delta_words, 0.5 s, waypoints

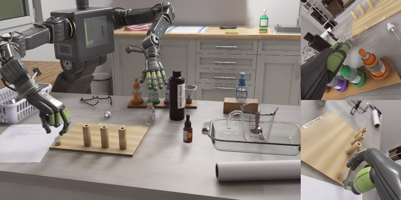R -318 450 1041, 0 100 0, 98 0 -20, 32, tips 15 23 125, 24 70 126, 7 71 125, -10 40 66, -21 39 59. L -9 443 1428, 1 99 -14, -8 14 99, 29, tips 56 -104 74, 27 -143 97, 5 -153 102, -17 -145 97, -40 -122 85. Base. Camera 512, -1 32 95, 100 3 0

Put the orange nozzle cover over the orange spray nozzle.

R right 1 down 30 away 2 tipaway 0 open 1t500500500i500500500m500501500r500500500l500500500 L right 0 cw 1 close 1t501500500i500501501m500500500r500500501 B501500500
